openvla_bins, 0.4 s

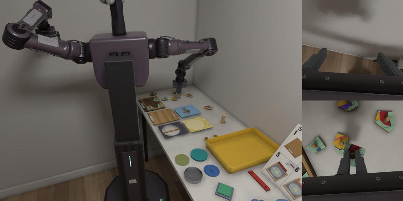R 231 -73 1681, 5 65 76, 100 -3 -4, 10. L -661 -372 1330, -15 48 86, 89 -31 33, 110. Base. Camera 1668, -4 -87 -48

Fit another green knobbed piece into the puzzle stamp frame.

60 128 134 130 179 156 1 128 128 128 128 128 128 255 128 128 128
